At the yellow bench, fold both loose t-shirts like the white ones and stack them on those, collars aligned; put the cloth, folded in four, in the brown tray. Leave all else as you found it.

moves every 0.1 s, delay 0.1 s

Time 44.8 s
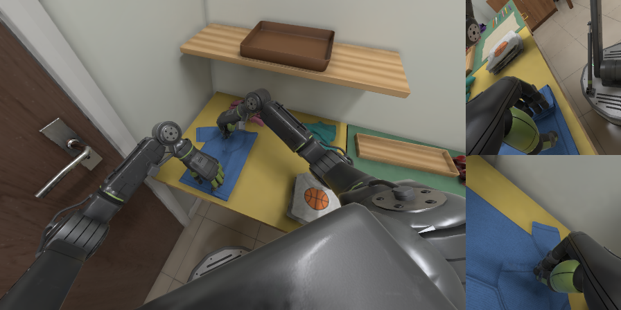C555 R495638370500600500408500539000t514545624i521552626m504550625r488549622l473550609e568606309 L478638316500600500408500539036t515479624i521428625m504428625r487427621l473425610e418601267 E477554

Rt501501499i500497499m500500499
Rt501501499i500498499
Ri500498499
hold
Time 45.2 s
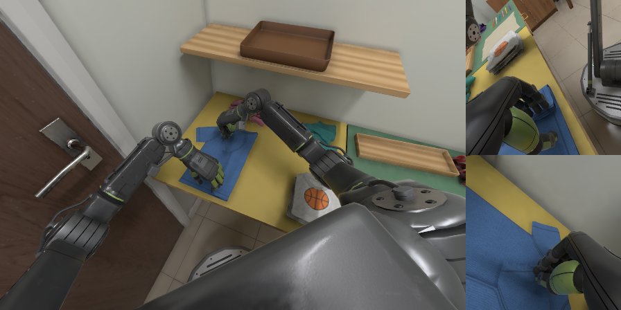C555 R495638370500600500408500539000t514544624i522552626m504550625r488551622l473553609e568606309 L478638316500600500408500539036t515479624i521428625m504428625r487427621l473425610e418601267 E477554

Rt500503499
Ri499497499
hold
Rm500499500
Rt501502499i500497499
hold
hold
Rt500502499
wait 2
R499499499500499500500
R497499499500495500500t500500499i500500499m500502500r500502500l499502500
R494499500500491500500t500491501i501508501m500508501r500508500l500506500
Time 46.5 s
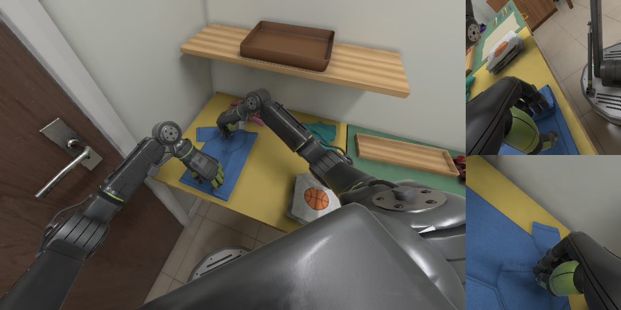C555 R495638370500600500407500537000t514543624i522552626m504550625r488551622l473553609e568605309 L478638316500600500408500539036t515479624i521428625m504428625r487427621l473425610e418601267 E477554

R493499500500489500500t500483501i500515501m500512501r500515500l499515500
R493500499500489500500t500482500i500515500m500515500r500512500l500512500
R493500499500488500500t500488500i499511500m500512500r500509500l500507500
R494500499500489500500r500505500l501506500
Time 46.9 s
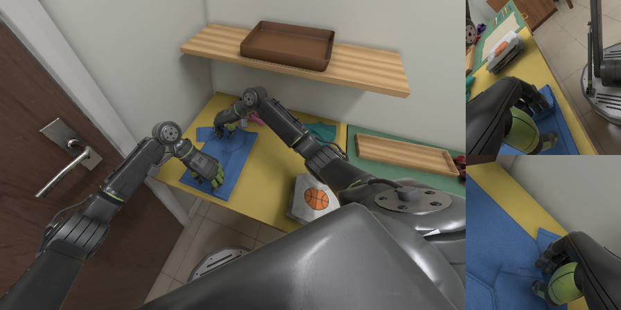C555 R492638370500600500402500521022t514528624i522566626m504564625r488564622l472566609e565604312 L478638316500600500408500539036t515479624i521428625m504428625r487427621l473425610e418601266 E477554

R496499499501494500500i499502500r500504500
Rt501500500r500502500
Rt501501500i499499499
R500499499
